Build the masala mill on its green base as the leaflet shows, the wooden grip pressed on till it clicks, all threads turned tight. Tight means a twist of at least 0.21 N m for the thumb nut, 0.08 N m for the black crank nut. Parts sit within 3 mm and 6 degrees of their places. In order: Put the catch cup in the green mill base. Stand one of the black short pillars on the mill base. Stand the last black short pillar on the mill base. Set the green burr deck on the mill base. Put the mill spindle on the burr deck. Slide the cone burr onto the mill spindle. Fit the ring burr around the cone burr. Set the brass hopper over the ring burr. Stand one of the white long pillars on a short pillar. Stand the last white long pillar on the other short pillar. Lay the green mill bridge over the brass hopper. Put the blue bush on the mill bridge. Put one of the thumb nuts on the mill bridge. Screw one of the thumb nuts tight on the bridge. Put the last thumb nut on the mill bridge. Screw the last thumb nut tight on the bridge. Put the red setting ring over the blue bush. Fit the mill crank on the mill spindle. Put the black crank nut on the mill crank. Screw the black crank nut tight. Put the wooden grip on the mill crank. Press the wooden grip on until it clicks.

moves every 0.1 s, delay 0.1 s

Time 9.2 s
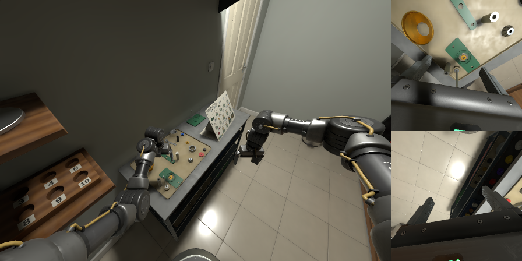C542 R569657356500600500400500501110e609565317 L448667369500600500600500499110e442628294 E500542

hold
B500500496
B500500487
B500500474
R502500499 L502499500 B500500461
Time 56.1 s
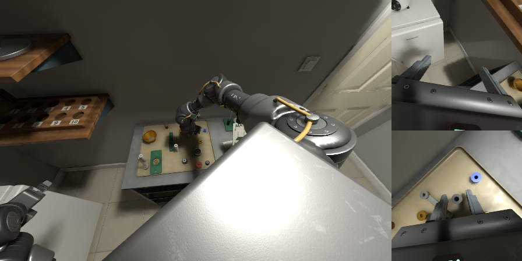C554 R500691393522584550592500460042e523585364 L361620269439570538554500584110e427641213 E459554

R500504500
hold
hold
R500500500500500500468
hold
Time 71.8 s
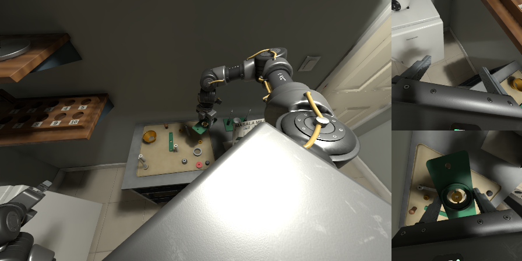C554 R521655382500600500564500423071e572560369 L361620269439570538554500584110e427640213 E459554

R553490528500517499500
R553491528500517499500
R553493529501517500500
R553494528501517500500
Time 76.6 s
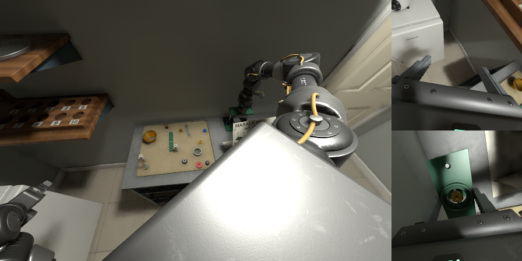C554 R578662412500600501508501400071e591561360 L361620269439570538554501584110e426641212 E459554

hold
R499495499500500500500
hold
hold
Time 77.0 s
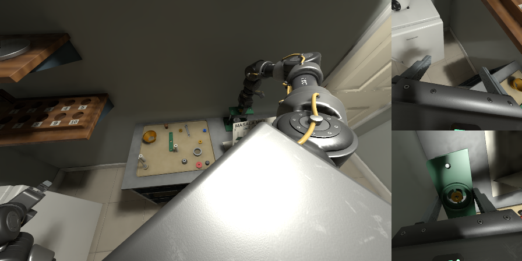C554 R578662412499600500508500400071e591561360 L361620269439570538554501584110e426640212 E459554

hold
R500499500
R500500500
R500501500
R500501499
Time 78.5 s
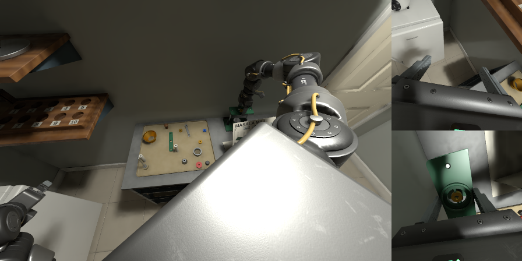C554 R578662413500600500508500400071e591561361 L360620269439570538554501584110e426640212 E459554

hold
hold
R500499499
R500501498
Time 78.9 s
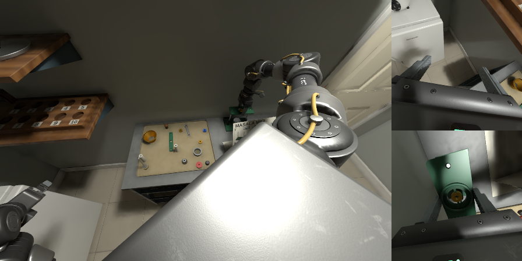C554 R578662413500600500508500400071e591561361 L361620269439570538554501584110e426640212 E459554

R500502498
R500502499
hold
hold
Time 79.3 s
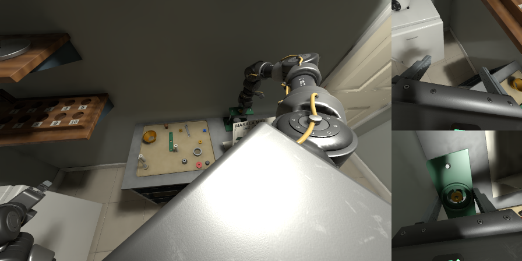C554 R578664413500600500508500400071e590562361 L361620269439570538554500584110e426640212 E459554

hold
R499501499
R499505499
R499511499
R499513499
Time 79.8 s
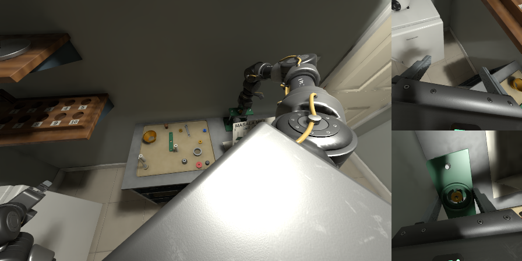C554 R578666413500600500508500400071e589564361 L361620269439570538554500584110e426640213 E459554

R500516499
R500515499
R500516499
R500515499
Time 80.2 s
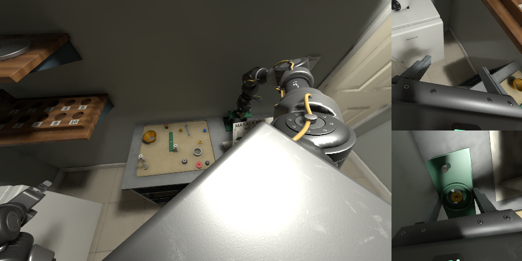C554 R578673412499600500508500400071e586568362 L361620269439570538554501584110e426640212 E459554

R500516500
R500516499
R499515499
R500514499
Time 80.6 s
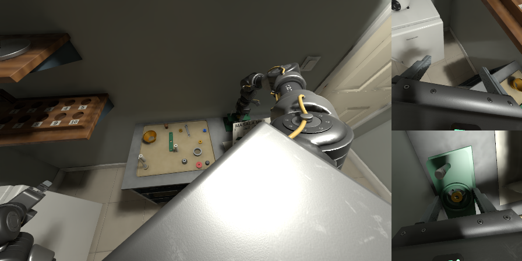C554 R578680412500600500508500400071e582574362 L361620269439570538554500584110e426640212 E459554

R500510499
R500506499
hold
R500499500
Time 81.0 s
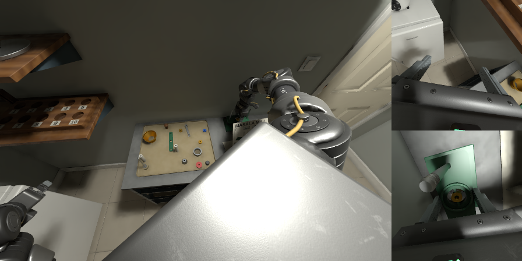C554 R578685412500600500508500400071e580577362 L361620269439570538554500584110e426640212 E459554

hold
hold
hold
R499500499500500500513
hold
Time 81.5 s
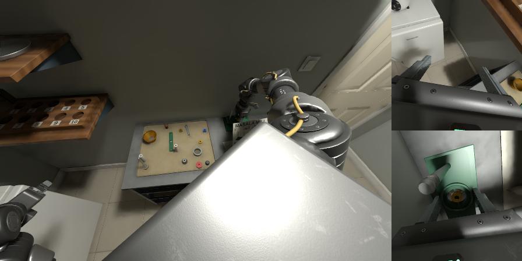C554 R578685413500600500508500400071e580577362 L361620269439570538554500584110e427641213 E459554

hold
hold
R500500500
hold
R500496500
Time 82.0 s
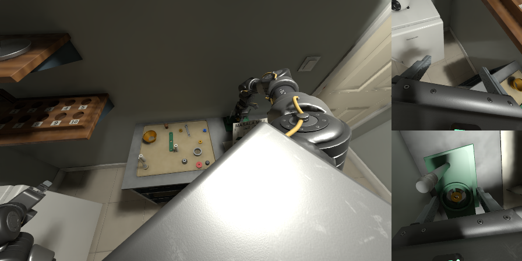C554 R578685413500600500508500400084e580577363 L361620269439570538554500584110e427641213 E459554

R500490500
R495479498500498500500
R488469495500494499500
R474468491501488498495
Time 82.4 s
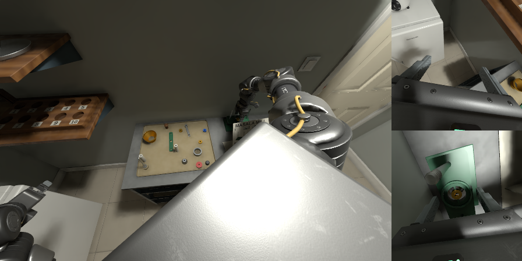C554 R577680412500600500510500400084e584571362 L361620269439570538554500584110e427641213 E459554

R460476487501481496500e503477503
R449486484501476495491
R445492483501474494500
R445496483502474495497
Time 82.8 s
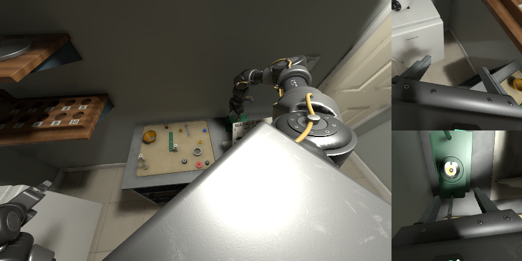C554 R561671407505600503536501407075e583565365 L361620269439569538554500584110e426641213 E459554

R445496483502474495500
R445496483503474496496
R444495483503474496500
R444495482504474496496
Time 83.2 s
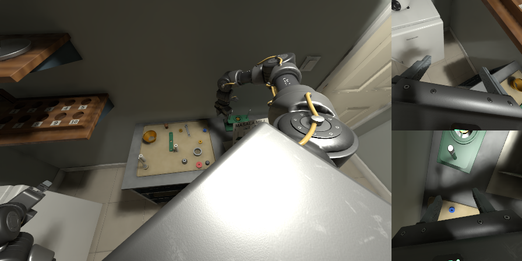C554 R539670400510599509566500425068e572565368 L361620269439570538554500584110e426640213 E459554

R443495481504474496500e464499509
R445496480504474497497e462499508
R445496479504474498500
R447496476505474498496
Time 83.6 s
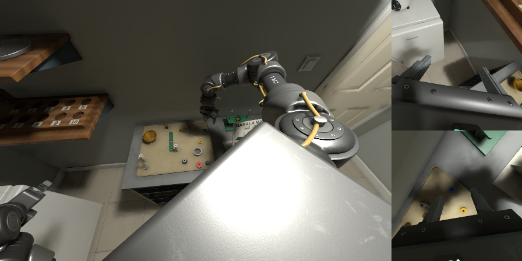C554 R517668393510598518588500453061e558565371 L361620269439570538554500584110e427641213 E459554

R447495475505474498500
R447495474505474499496
R446495473505473499500e459500500
R447496471506473500497e458500498
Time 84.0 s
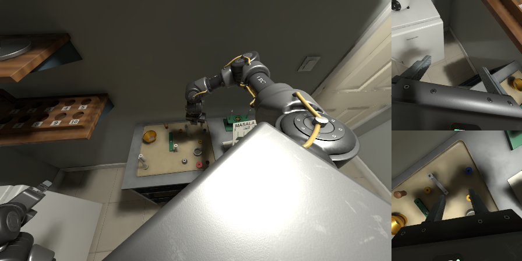C554 R496666383503596527599500488053e542566372 L361620269439570538554500584110e427640213 E459554

R447495470506474501500
R449496469505474501496
R448495468505474501500
R449495466505474502496
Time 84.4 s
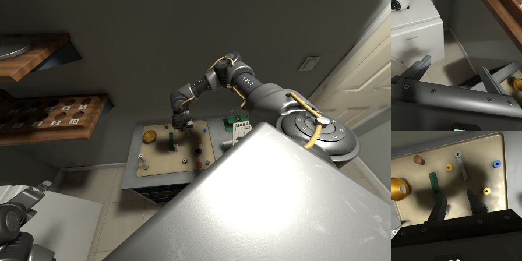C554 R475664371492594534597500524046e526567370 L361619269439570538554500584110e427640213 E459554

R449495465505474503500e464500490
R450495464505473503497
R450495463505473503500
R451495462504474504496
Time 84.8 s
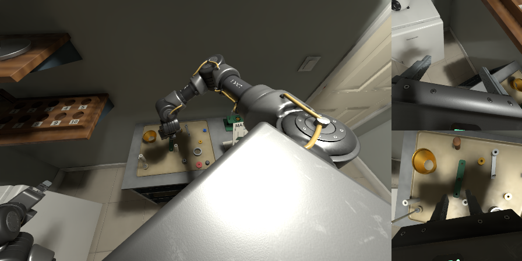C554 R455662358476591535582500557039e512567366 L361620269439570538554500584110e427641213 E459554

R452495462503474504500
R452495461503474504496
R452495460503474505500e475501487
R455495462503476505500e477500488
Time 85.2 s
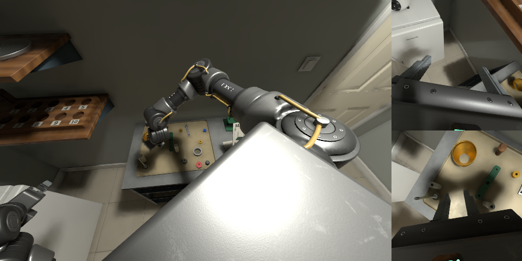C554 R435660342460588528556500583031e502569361 L361620269439570538554500584110e427640213 E459554

R459495465502477505500e480498489
R467496471501481504497
R478497481500487503500
R488499489500493502500
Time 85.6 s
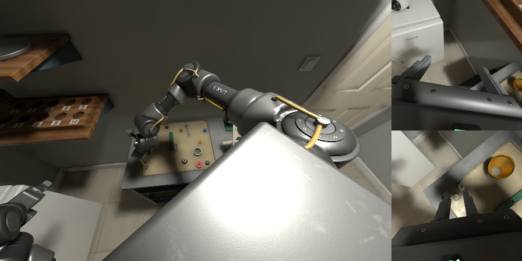C554 R420659329449584517531500595028e495568357 L361620269439570538554500584110e427640213 E459554

hold
hold
hold
hold
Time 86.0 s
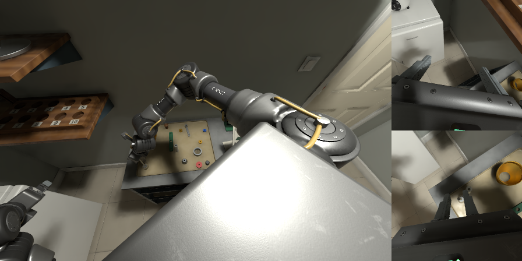C554 R418659328447584515527500596028e494568357 L361620269439570538554500584110e427640213 E459554

hold
hold
hold
R501500501
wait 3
R500503500
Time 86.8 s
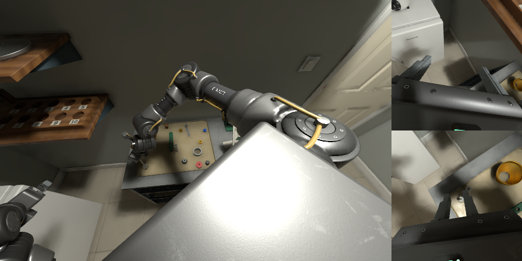C554 R418659328447584515527500596028e495568357 L361620269439570538554500584110e427640213 E459554

R500507500
R500513500
R500517500
R500519500
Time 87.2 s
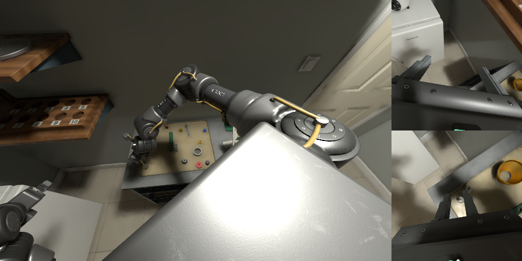C554 R418663328447584515527500596028e495572356 L361620269439570538554500584110e427640213 E459554

R500519500
R500515500
R501510500
R500504500
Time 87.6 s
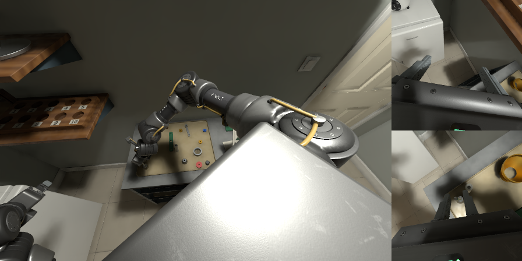C554 R418669328447584515527500596028e495576355 L361620269439570538554500584110e427640213 E459554

hold
hold
R500500499500500500472
hold
hold
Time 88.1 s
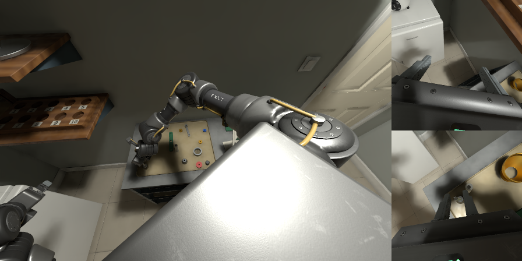C554 R418670328447584515527500596024e495576355 L361620269439570538554500584110e427640213 E459554

hold
hold
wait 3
R501493501
R503486502
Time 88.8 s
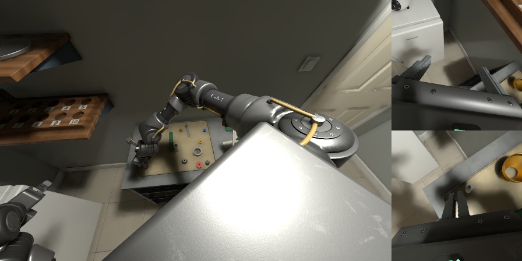C554 R418670328447584515527500596007e495576355 L361620269439570538554500584110e427640213 E459554

R513477508
R525473514
R539474522
R547480526e544478526
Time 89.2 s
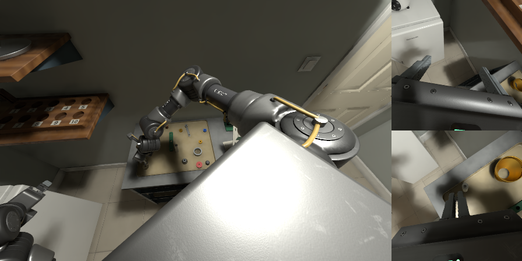C554 R425661332447584515527500596007e504569362 L361620269439570538554500584110e427640213 E459554

R551484528
R550484528
R550484527
R550484528
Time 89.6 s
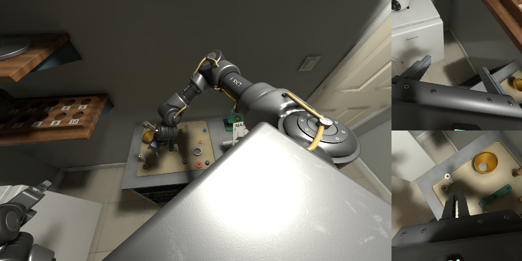C554 R444654342447584515527500596007e525562370 L361619269439570538554500584110e427640213 E459554

R551485528e563483510
R551486528
R551486528
R552487527
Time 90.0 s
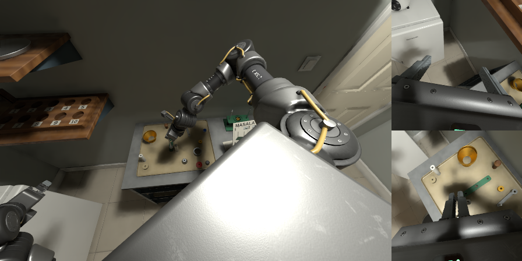C554 R467647355447584515527500596007e551556373 L361619269439570538554500584110e427640213 E459554

R552488526
R552489526e570496484
R552490527e566497479
R554492527
